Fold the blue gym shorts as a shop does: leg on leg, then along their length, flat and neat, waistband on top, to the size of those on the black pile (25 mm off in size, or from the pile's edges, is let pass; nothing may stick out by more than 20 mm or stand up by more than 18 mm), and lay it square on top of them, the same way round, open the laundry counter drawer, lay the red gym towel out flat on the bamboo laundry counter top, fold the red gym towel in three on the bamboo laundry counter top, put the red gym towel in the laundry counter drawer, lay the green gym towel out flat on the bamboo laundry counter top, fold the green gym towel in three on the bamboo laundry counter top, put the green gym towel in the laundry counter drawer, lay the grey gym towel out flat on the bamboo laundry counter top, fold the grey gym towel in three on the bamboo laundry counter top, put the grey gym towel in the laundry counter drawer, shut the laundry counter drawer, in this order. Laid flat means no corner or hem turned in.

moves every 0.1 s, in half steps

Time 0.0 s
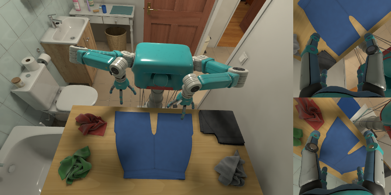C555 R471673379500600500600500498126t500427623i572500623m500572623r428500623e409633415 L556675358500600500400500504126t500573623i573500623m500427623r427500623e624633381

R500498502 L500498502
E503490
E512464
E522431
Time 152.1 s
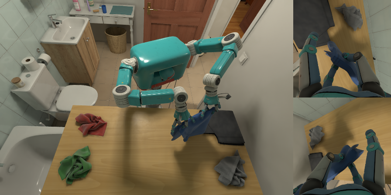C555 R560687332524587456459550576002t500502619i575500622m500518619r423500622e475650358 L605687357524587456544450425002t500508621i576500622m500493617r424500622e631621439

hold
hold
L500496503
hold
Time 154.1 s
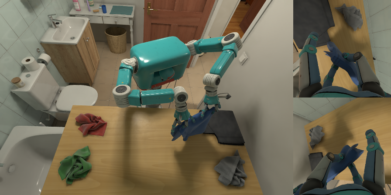C555 R560687332524587456459550576002t500502619i575500622m500518619r423500622e475650358 L605687357524587456543450425002t500508621i576500622m500493617r424500622e631621439

R516492501499502496500 L523492497
R523490503497502494500 L530490493497504497500
R525488503497502494500 L531490491497504497500
R525488500497502494500 L533488493497504497500
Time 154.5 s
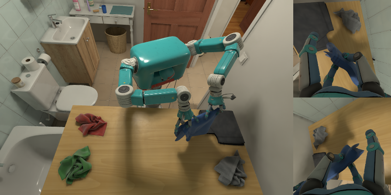C555 R566685332527585455462553576002t500502619i575500622m500518619r423500622e478650358 L612686355524585454540448425002t500508621i576500622m500493617r424500622e635622441

R528490500497504494500 L534488491496504499500
R530490501499504493500 L537490491496504499500
R531488503499502493500 L538490490497506497500
R533488501497502492500 L540490489496506496500
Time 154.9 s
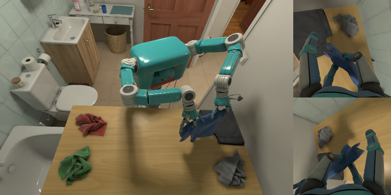C555 R573684332530583453467555577002t500502619i575500622m500518619r423500622e484650358 L620684352523584451536445425002t500508621i576500622m500493617r424500622e639624442

R533488501497504492500 L541488490496504496500
R535488501497504492500 L542490489496506496500
R538488501497504492500 L544488487496506496500
R538488501497504492500 L544488487496506496500
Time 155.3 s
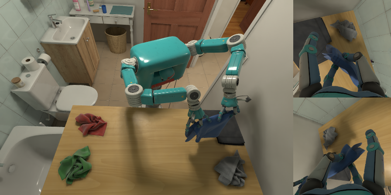C555 R581682331534580451473558577002t500502619i575500622m500517619r423500622e490650359 L630682349523582447532442425002t500509621i576500622m500493617r424500622e643626444

R538488501497502492500 L544490487494506497500
R538490501497502492500 L547490487494506497500
R540490503496504490500 L547490487496506496500
R540490503496504490500 L547492487496506496500t500472476
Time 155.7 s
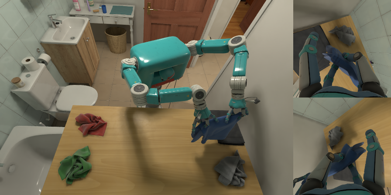C555 R590681331538577448479562576002t500502619i575500622m500517619r423500622e497651361 L640681345522579443527439425002t500509621i576500622m500493617r424500622e647629445

R540492503497504492500 L548492486496506496500
R541492501497504492500 L548494486496506496500
R541494501497504492500 L545494486496506496500
R541494501496504490500 L545494486494506497500
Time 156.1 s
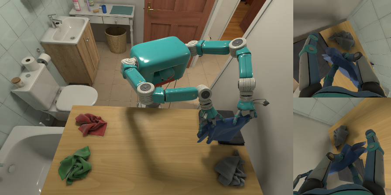C555 R600680331540574445485564575002t500502619i575500622m500517619r423500622e505652364 L650681341521577440522436426002t500509622i576500622m500493617r424500622e650633445

R540494503496504490500 L545494486494506497500
R540494503497504492500 L547494487496506496500
R540494503497504492500 L544494487496506496500
R540494503497504492500 L542496486496506496500
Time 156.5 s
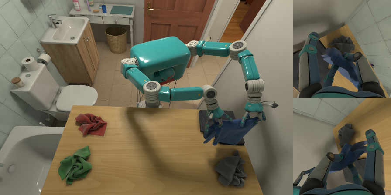C555 R609679331543570443492566574002t500502619i575500622m500517619r423500622e513653368 L660680337520575436517434427002t500509622i576500622m500493617r424500622e652638445

R538496501497504492500 L541496487496506496500
R538498501497502492500 L540496489496506496500
R535498501497502492500 L540498489496506496500
R534496503497504492500 L537498489494506497500m500530473
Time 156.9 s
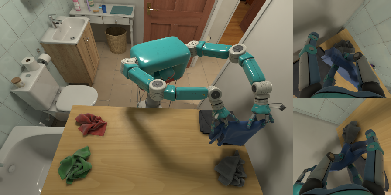C555 R618680331546566441498568574002t500502619i575500622m500517619r423500622e521655373 L669680334518572433512431428002t500509622i576500622m500493617r424500622e653642443

R533496501497504492500 L534498489
R531496503497502492500 L532496490497504497500
R528496503497502494500 L531496491496504496500
R524496501497502494500 L528496491496504496500
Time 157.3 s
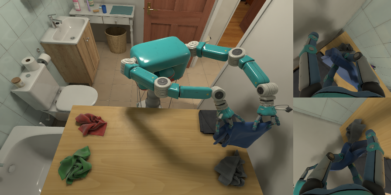C555 R625680331547563438503569572002t500502619i575500622m500517619r423500622e528656379 L676680331517570431508429430002t500509622i576500622m500493617r424500622e653647440

R520496503499502496500 L527498493497504497500
R510496501500502497500
hold
L500494503
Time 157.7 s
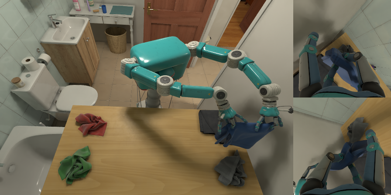C555 R627680331548562438504569572002t500502619i575500622m500517619r423500622e532657383 L679681330517570430507429430002t500509622i576500622m500493617r424500622e652649438

hold
hold
hold
hold
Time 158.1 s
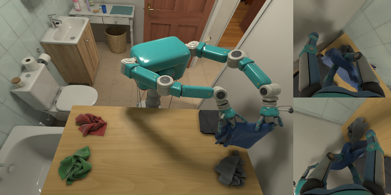C555 R627680331548562438504569572002t500502619i575500622m500517619r423500622e532657383 L679681330517570430507429430002t500509622i576500622m500493617r424500622e652649438

hold
hold
hold
hold
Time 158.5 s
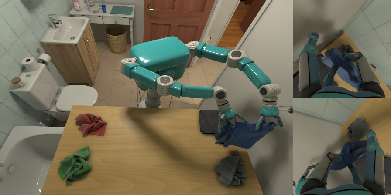C555 R627680331548562438504569572002t500502619i575500622m500517619r423500622e532657383 L679681330517570430507429430002t500509622i576500622m500493617r424500622e652649438

hold
hold
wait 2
R499504501499498499500 L501504501
R501514501497498497500 L501514501499500499500
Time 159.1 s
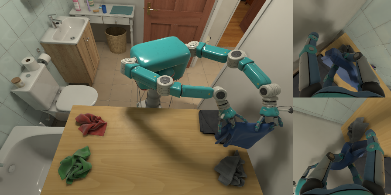C555 R628680331548562438504569572002t500502619i575500622m500517619r423500622e532657382 L679681330517570430507429430002t500509622i576500622m500493617r424500622e652650438

R501520501497498497500 L503520503
R501522501499498496500 L503522503499500499500
R501522501499496496500 L503524503
R500524503499496496500 L501524504497498500500
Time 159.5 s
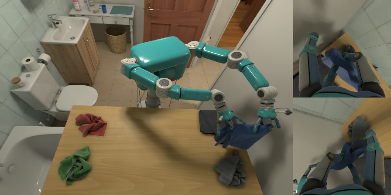C555 R629686331551559438505570571002t500502619i575500622m500517619r423500622e531661380 L680687330517569430506428431002t500509622i576500622m500493617r424500622e654652439

R499526504e490512487 L500526506496498499500
R497528506e490512490 L500528508
R497528511500498497500e493510487 L500528511496500499500
R499528516e494514489 L500528514
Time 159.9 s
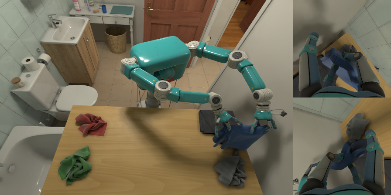C555 R629693332553558438505570571002t500502619i575500622m500517619r423500622e529663378 L680694331518567428507426433002t500509622i576500622m500493617r424500622e657653441

R499530516501498499500e494516492 L499530518496498499500e513496516
R499530518 L499528518
R497530520501498499500 L499528518496498499500
R499530518 L499532518
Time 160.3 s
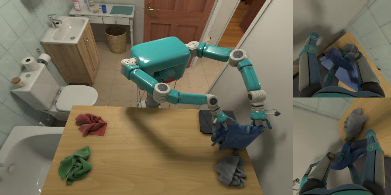C555 R629700335554558439505570572002t500502619i575500622m500517619r423500622e528667377 L680701335519565426507424435002t500509622i576500622m500493617r424500622e660653445

R499530518503500500500 L500532520497500497500
R499530521504500499500 L500532520497498497500
R497526523 L500528523494498497500
R499526524504498499500 L501524524494498497500
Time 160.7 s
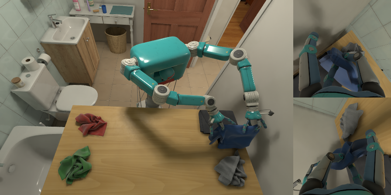C555 R629707339554559441505568573002t500502619i575500622m500517619r423500622e527670376 L680708339521562425506422437002t500509622i576500622m500493617r424500622e662653448

R500524525507498499500 L502524527496496499500
R500522528507498499500 L500524528497496497500
R499522530507500499500 L500524531497498497500
R499522533507500499500 L500522531496496496500
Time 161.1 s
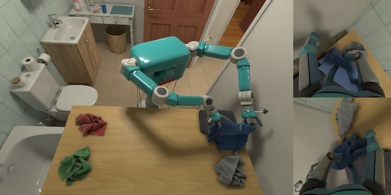C555 R629713345555562444505564576002t500502619i575500622m500517619r423500622e527673376 L680714345523560424507421440002t500509622i576500622m500493617r424500622e665654453

R500518531506498497500 L502520530494496497500
R500516528506498497500 L503518528494496497500
R499516527506498500500 L502516527
R500516528506498500500 L502516527497496497500
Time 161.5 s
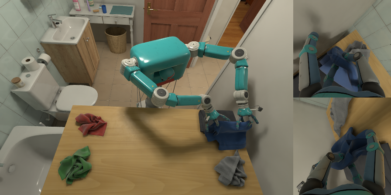C555 R629718351556564448505561579002t500502619i575500622m500517619r423500622e527676376 L680719350526557422507419442002t500509622i576500622m500493617r424500622e669659459

R499514527504500499500 L502514527496496496500
R499514524504500499500 L500514525496496496500
R499514524504500499500 L501512524
R499512524504498499500 L503512523497498497500
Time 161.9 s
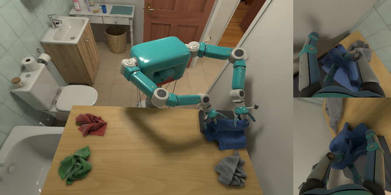C555 R630722356557565450505558581002t500502619i575500622m500517619r423500622e527678376 L680723356529555421507417445002t500509622i576500622m500493617r424500622e672663464

R499508521504498499500 L501510521496496499500e507512516
R500506520 L503508520
R499502513501500499500 L501504513499498499500
hold
